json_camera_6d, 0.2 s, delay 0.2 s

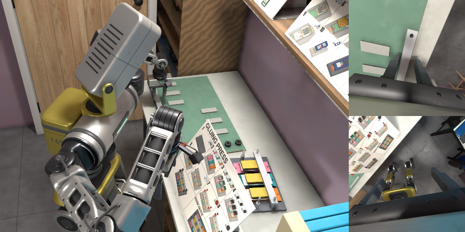R -25 167 1008, -5 75 66, -31 62 -72, 110. L -74 -95 1830, -5 75 66, -97 12 -21, 37. Base. Camera 1211, 5 -75 -66
{"right": {"position": [-0.025, 0.167, 1.008], "rotation": [0.949, 0.242, -0.200, -0.310, 0.616, -0.724], "gripper": 0.110}, "left": {"position": [-0.074, -0.095, 1.830], "rotation": [0.238, 0.654, -0.718, -0.970, 0.120, -0.213], "gripper": 0.037}, "base": [0.000, 0.000, 0.000]}

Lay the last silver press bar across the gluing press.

{"right": {"position": [-0.025, 0.167, 1.008], "rotation": [0.949, 0.243, -0.200, -0.310, 0.616, -0.724], "gripper": 0.110}, "left": {"position": [-0.087, -0.117, 1.876], "rotation": [0.246, 0.652, -0.717, -0.968, 0.125, -0.219], "gripper": 0.038}, "base": [0.000, 0.000, 0.000]}
